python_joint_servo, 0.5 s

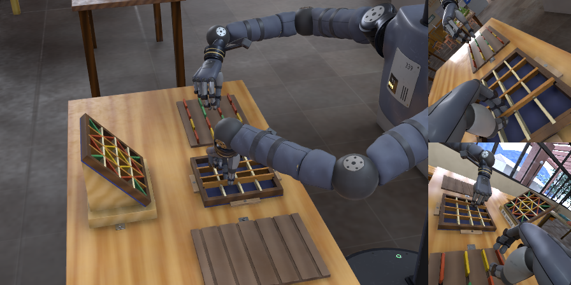R joints 51 68 -52 86 124 -60 -51, 540 -319 96, 0 34 -94, 57 77 28, 23, tips 15 28 124, 24 66 125, 6 67 125, -10 40 66, -22 39 59. L joints 72 18 -77 72 96 -66 -47, 564 -18 34, 1 3 -100, 5 100 3, 2, tips 14 -36 124, 24 -53 125, 7 -52 126, -10 -43 57, -22 -42 52. Torso joints 623. Base. Camera 832 1222 929, -16 -84 -53, -98 20 -3
right.servo_j([0.898, 1.187, -0.901, 1.498, 2.158, -1.054, -0.884])
right.gripper.move(0.023)
right.move_thumb(0.015, 0.028, 0.124)
right.move_index(0.024, 0.066, 0.125)
right.move_middle(0.006, 0.067, 0.125)
right.move_ring(-0.010, 0.040, 0.066)
right.move_little(-0.022, 0.039, 0.059)
left.servo_j([1.259, 0.322, -1.339, 1.259, 1.681, -1.146, -0.814])
left.gripper.move(0.002)
left.move_thumb(0.014, -0.036, 0.124)
left.move_index(0.024, -0.053, 0.125)
left.move_middle(0.007, -0.052, 0.126)
left.move_ring(-0.010, -0.043, 0.057)
left.move_little(-0.022, -0.042, 0.052)
torso.move(0.623)
base.move(0.000, 0.000, 0.000)

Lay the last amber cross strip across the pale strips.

right.servo_j([0.897, 1.186, -0.901, 1.497, 2.158, -1.055, -0.885])
right.gripper.move(0.024)
right.move_little(-0.021, 0.039, 0.060)
left.servo_j([1.130, 0.406, -1.219, 1.293, 1.791, -1.054, -0.973])
left.gripper.move(0.000)
left.move_thumb(0.014, -0.043, 0.122)
left.move_index(0.023, -0.051, 0.124)
left.move_middle(0.006, -0.046, 0.123)
